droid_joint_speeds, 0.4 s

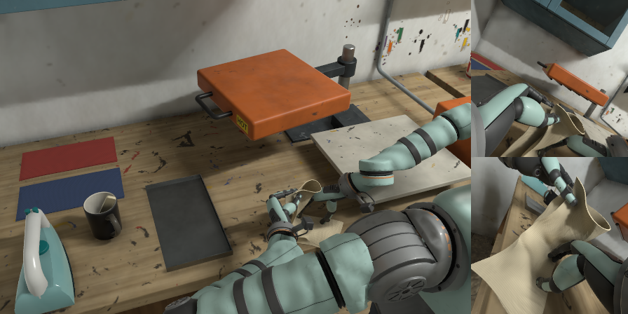R joints 82 23 -98 93 -156 36 -119, 421 117 16, -1 17 -99, 59 80 13, 47, tips 13 22 104, 18 81 105, 3 81 105. L joints 13 70 -53 128 104 46 2, 412 188 126, 50 -85 -15, -86 -48 -14, 0, tips 13 -32 105, 18 -44 106, 3 -44 106. Torso joints 299. Camera -271 556 832, 75 -24 -61, -32 -95 -1

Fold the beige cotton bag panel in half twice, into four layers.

[0.00, 0.00, 0.00, 0.00, 0.00, 0.00, 0.00, 0.41, 0.000, 0.000, 0.000, 0.000, 0.000, 0.000, 0.000, 0.000, 0.000, -0.06, -0.08, 0.00, -0.01, -0.17, 0.09, -0.20, 1.00, 0.000, 0.000, 0.000, 0.000, 0.000, 0.000, 0.000, 0.000, 0.000, 0.000]
